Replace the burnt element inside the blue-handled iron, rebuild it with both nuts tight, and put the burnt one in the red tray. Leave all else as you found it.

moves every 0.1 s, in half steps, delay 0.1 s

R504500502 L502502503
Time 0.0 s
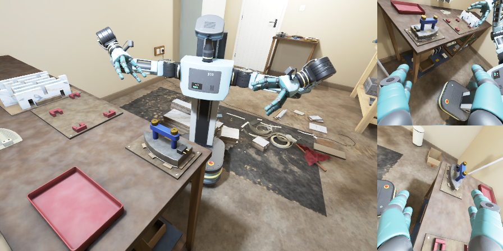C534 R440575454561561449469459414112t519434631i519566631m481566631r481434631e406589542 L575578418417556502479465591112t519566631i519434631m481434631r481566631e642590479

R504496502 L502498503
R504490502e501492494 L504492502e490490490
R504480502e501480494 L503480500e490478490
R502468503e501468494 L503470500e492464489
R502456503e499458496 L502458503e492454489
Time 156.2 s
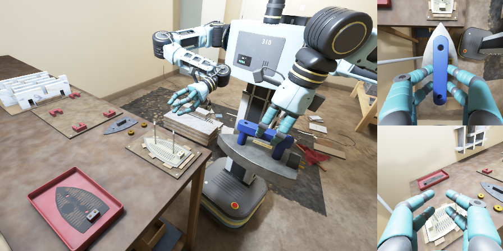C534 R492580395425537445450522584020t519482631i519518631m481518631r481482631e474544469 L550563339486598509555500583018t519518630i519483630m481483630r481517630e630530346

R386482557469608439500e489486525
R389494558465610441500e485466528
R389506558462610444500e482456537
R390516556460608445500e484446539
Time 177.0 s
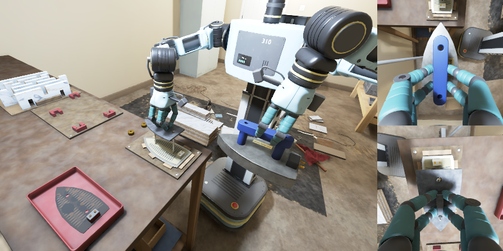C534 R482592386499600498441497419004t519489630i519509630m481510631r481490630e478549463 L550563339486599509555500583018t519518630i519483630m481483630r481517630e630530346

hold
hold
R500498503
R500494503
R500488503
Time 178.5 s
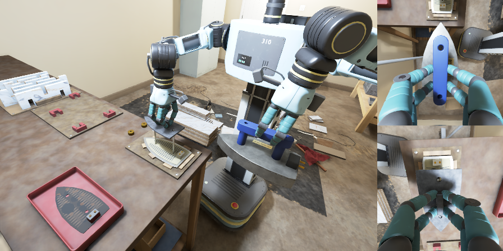C534 R482590386498600498441497419004t519489630i519509630m481510631r481490630e478548462 L550563339486599509555500583018t519518630i519483630m481483630r481517630e630530346

R495506506
R496508505
R498508504e500498500
R498510504e500498500
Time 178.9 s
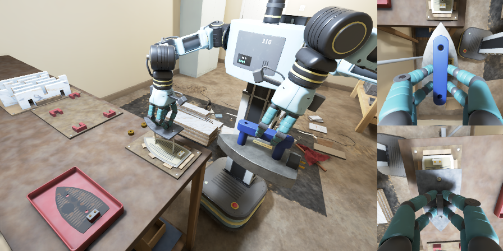C534 R482591386499600498441498419004t519489630i519509630m481510631r481490630e478548463 L550563339486599509555500583018t519518630i519483630m481483630r481517630e630530346

R498508504
R498506504
hold
hold
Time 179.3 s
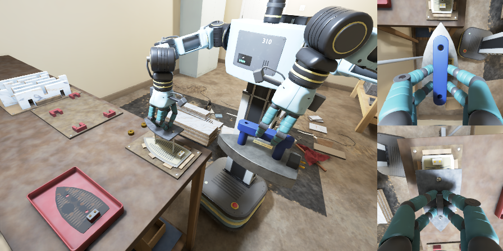C534 R482592386498600498441498419004t519489630i519509630m481510631r481490630e478548463 L550563339486599509555500583018t519518630i519483630m481483630r481517630e630530346

hold
R498502504
R498498504
R498492504
R498486504
R498482504
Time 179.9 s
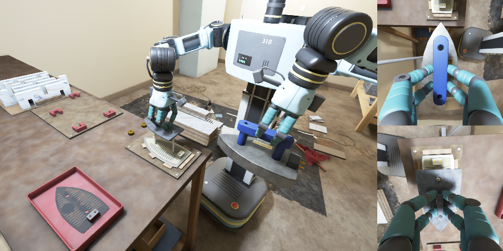C534 R482592386499600498441498419004t519489630i519509630m481510631r481490630e478548463 L550563338486599509555500583018t519518630i519483630m481483630r481517630e630530346

R498480504
hold
hold
Rt500534478i499454447m499453447r499547450
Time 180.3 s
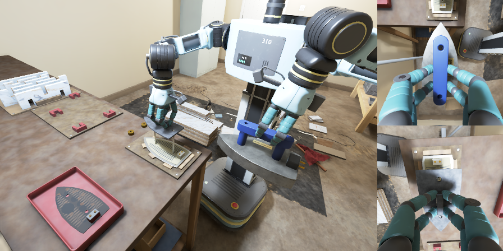C534 R482590386499600498441498419004t519489630i519509630m481510631r481490630e478547463 L550563338486599509555500583018t519518630i519483630m481483630r481517630e630530346

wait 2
R497498502
R496502501
R496506501
R496508501
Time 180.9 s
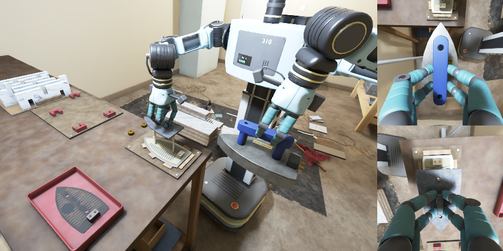C534 R482590386499600498441498419004t519489630i519509630m481510631r481490630e478547463 L550563339486599509555500583018t519518630i519483630m481483630r481517630e630530346

R497508502501502502500
R497510502
R497508502
R497508502
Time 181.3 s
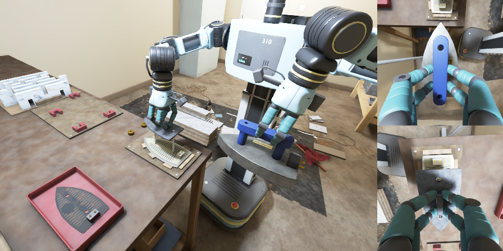C534 R481592386499600499441498419004t519489630i519509630m481510631r481490630e478548462 L550563339486599509555500583018t519518630i519483630m481483630r481517630e630530346

hold
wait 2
R497502502
R497498502
R497492502
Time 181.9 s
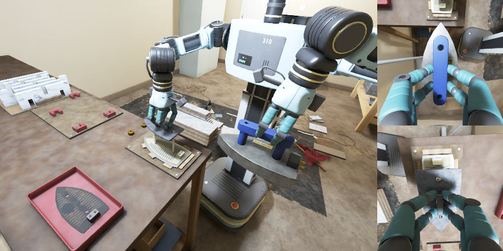C534 R481592386499600499441498419004t519489630i519509630m481510631r481490630e478548462 L550563339486599509555500583018t519518630i519483630m481483630r481517630e630530346

R497486502
R498482501
R497480502
hold
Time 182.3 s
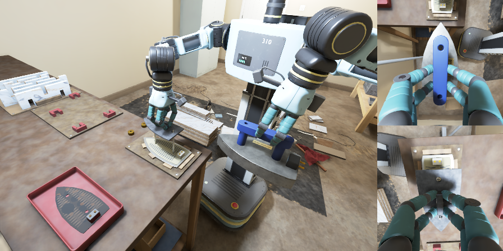C534 R481591386499600499441499419004t519489631i519509630m481510631r481490630e478548462 L550563338486599509555500583018t519518630i519483630m481483630r481517630e630530346

hold
R500492503
hold
hold
